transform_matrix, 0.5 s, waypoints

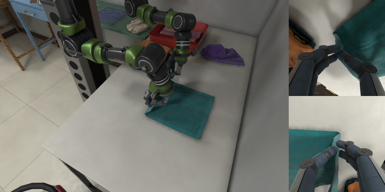R 446 -250 96, -26 1 -97, -96 -13 25, 0, tips 0 -8 147, 12 7 149, -12 8 147. L 453 -29 97, -22 2 -97, 65 -75 -16, 0, tips 0 9 144, 12 -7 145, -12 -5 147. Base. Camera 604 -670 659, -28 59 -76, 90 43 0
right matrix: 0.126 -0.958 -0.258 0.446 -0.991 -0.134 0.012 -0.250 -0.046 0.254 -0.966 0.096; gripper: 0.000; thumb: 0.000 -0.008 0.147; index: 0.012 0.007 0.149; middle: -0.012 0.008 0.147
left matrix: 0.729 0.647 -0.224 0.453 0.667 -0.745 0.019 -0.029 -0.155 -0.163 -0.974 0.097; gripper: 0.000; thumb: 0.000 0.009 0.144; index: 0.012 -0.007 0.145; middle: -0.012 -0.005 0.147
base: 0.000 0.000 0.000

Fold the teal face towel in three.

right matrix: 0.115 -0.898 -0.424 0.476 -0.991 -0.135 0.017 -0.252 -0.073 0.418 -0.906 0.083; thumb: 0.000 0.007 0.140; index: 0.012 -0.006 0.143; middle: -0.012 -0.004 0.143
left matrix: 0.665 0.641 -0.383 0.486 0.701 -0.713 0.023 -0.031 -0.258 -0.284 -0.923 0.082; thumb: 0.000 0.001 0.141; index: 0.012 -0.002 0.143; middle: -0.012 0.005 0.142
